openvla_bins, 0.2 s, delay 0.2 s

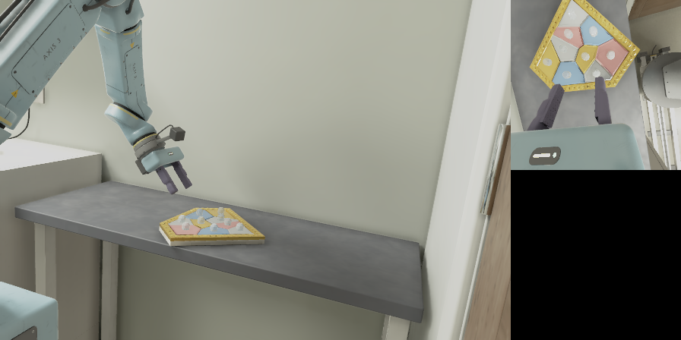R -179 38 889, 52 85 -5, -36 16 -92, 50. Camera 329, 9 -97 -20

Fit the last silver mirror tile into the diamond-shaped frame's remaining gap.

122 115 129 128 117 120 178
